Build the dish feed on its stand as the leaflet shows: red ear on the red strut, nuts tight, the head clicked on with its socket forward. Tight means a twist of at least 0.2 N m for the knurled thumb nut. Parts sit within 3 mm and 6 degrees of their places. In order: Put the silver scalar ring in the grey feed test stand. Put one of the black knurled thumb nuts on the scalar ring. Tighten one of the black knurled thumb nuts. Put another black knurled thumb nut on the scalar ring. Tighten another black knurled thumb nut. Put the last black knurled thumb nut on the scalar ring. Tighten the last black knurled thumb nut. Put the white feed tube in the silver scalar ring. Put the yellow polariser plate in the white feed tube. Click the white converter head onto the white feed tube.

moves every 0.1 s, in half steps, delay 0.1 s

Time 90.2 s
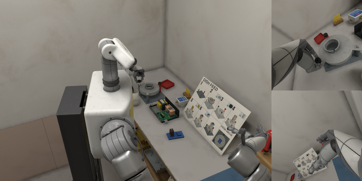C534 R604689453490524597599512507104t509490633i525612635m507613635r489613631e533730359 L498771684500600501415500447011t516468634i517432635m507451567r489453560e435736597

L498506499
L498506499
L497508497
L498508499
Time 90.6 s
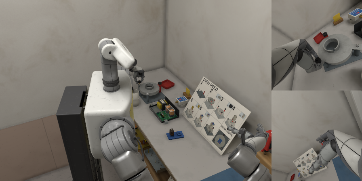C534 R604689453490524597599512507104t509490633i525612635m507613635r489613631e533730359 L497773684500600501415500447011t515468634i517432635m507451567r489453560e435737596

L498508499
L498506499
L498496499
hold
